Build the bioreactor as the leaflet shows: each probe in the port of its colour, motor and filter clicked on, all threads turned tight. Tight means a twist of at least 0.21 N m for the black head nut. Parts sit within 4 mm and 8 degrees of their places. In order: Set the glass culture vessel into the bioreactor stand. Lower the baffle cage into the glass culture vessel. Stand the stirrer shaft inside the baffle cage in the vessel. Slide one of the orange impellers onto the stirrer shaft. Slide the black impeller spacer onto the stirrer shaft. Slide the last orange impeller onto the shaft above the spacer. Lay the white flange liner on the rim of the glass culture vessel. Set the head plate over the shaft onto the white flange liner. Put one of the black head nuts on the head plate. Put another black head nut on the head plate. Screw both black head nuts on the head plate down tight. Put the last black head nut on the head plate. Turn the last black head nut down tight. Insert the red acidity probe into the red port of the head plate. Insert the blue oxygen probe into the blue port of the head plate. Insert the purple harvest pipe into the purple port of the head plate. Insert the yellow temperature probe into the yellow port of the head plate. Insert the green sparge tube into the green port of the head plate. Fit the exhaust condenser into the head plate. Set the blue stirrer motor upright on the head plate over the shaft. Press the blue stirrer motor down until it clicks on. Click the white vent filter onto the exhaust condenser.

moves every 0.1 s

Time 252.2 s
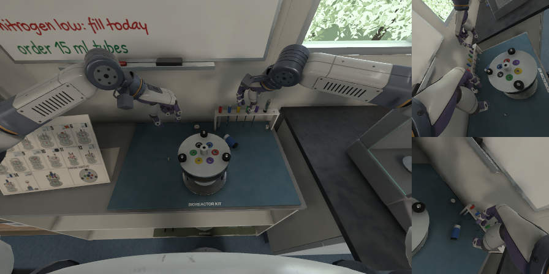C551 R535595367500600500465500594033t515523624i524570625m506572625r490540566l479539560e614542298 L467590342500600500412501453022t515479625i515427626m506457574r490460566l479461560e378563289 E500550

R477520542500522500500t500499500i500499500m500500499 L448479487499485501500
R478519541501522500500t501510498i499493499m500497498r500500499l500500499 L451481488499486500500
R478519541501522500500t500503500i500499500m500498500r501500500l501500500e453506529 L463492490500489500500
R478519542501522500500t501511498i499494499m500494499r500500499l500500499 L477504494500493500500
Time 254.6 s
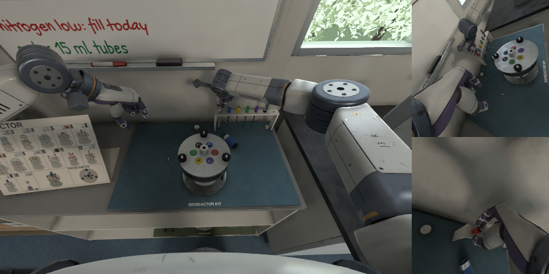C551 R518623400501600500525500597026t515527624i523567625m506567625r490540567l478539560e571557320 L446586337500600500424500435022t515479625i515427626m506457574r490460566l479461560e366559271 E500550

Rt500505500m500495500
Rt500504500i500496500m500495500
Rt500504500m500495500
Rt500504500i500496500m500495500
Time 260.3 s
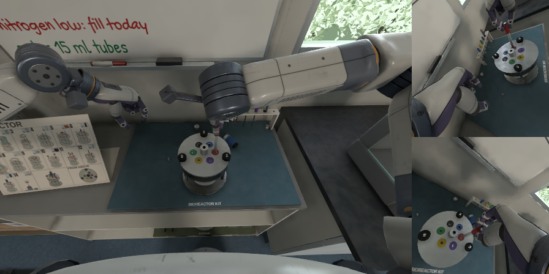C551 R508584329501600502517498599007t516535625i523558625m505557625r490543556l478542551e586528312 L446585337500600500424500435022t515479625i515427626m506457574r490460566l479461560e366559271 E500550

R500523500500500501500
R501531500
R501532501t498512496e500517505
R501532501e497514504
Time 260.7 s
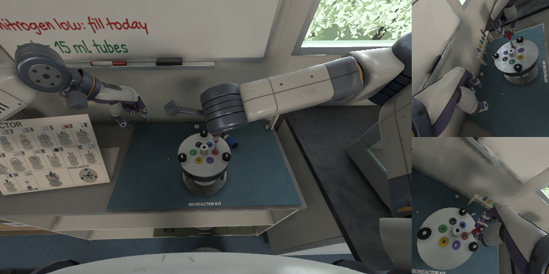C551 R508594329500600502517498599007t515535625i523558625m505557625r490543556l478542551e586534314 L446585337500600500424500435022t515479625i515427626m506457574r490460566l479461560e366559271 E500550

R500532500
R500529499
R500523500
R500517500
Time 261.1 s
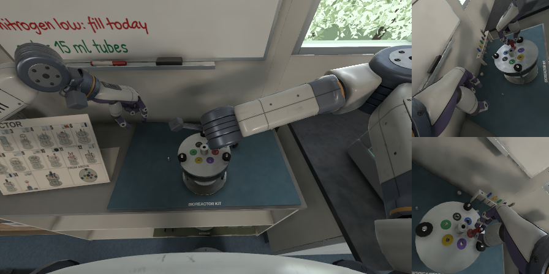C551 R508605329500600502516498599007t515535625i523558625m505557625r490543556l478542551e585540315 L446585337500600500424500435022t515479625i515427626m506457574r490460566l479461560e367559271 E500550

R500512500
R500507500
Rt499509497i500497498m500494497
Rt500503499i500499499m500498499
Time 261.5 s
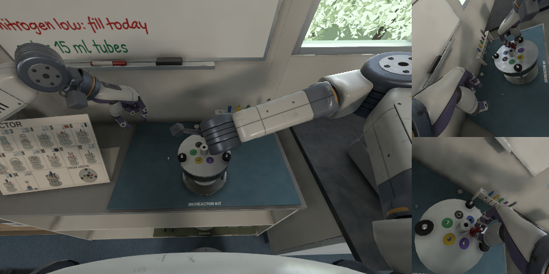C551 R508609330500600502516498599007t515535625i523558625m505557625r490543556l478542551e584542316 L446585337500600500424500435022t515479625i515427626m506457574r490460566l479461560e366559271 E500550

Rt500499500i500501500m500501500
Rt500497500i499503501m500503500
Rt500495500i500505500m500505500
Rt500493500i500508500m500508500r500498504l501498502
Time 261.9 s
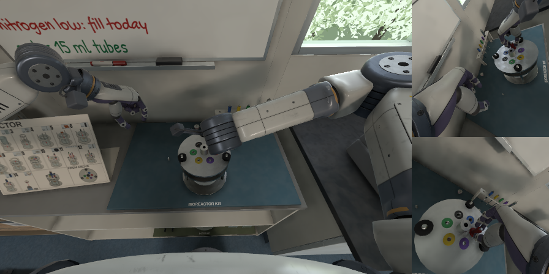C551 R508609330500600502517498599012t515532625i523560625m505559625r490543556l478542551e584542316 L446585337500600500424500435022t515479625i515427626m506457574r490460566l479461560e366559271 E500550

Rt500496500i500505500m501506500r500499503l501497503
Ri500502500m501503500r500498507l501498506
Rr500499504
Rl500500503
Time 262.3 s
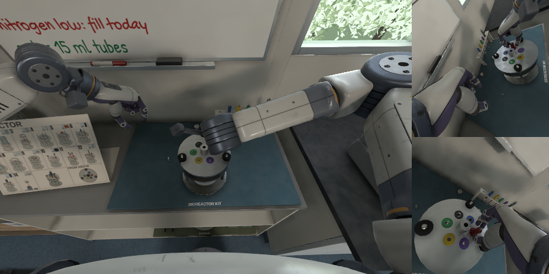C551 R508609330500600502517498599023t515528625i523566625m506566625r490540562l479539556e584542316 L446585337500600500424500435022t515479625i515427626m506457574r490460566l479461560e366559271 E500550

Rr500500502l500500502
Rt500501500r500500502l500500502
Rr500500502
Rr500500502
R500493500r500500502l500500501
R500480500
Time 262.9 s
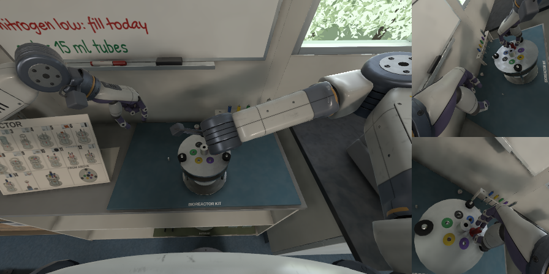C551 R508609330500600502517498599022t515528625i523566625m506565625r490540565l478539559e585542315 L446585337500600500424500435022t515479625i515427626m506457574r490460566l479461560e366559271 E500550

R502469507500498500500t500497500i500503500m500503500
R506465520499494500500e518478489
R510475535499490500500
R514491547499487500500
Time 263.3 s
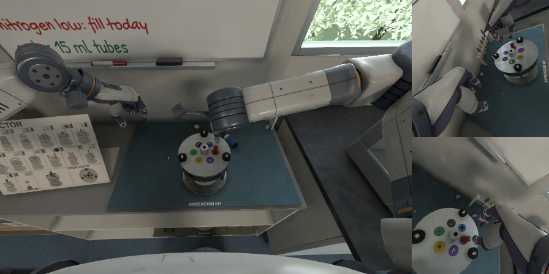C550 R510598334500600501512499599027t515526625i523568625m506568625r490540566l478539560e590535312 L446585337500600500424500435022t515479625i515427626m506457574r490460566l479461560e367559271 E500550

R516507552500485500500
R517512555500484500500e521512491
R516512555500484500500e516511493
R516512555500485500500e510510496
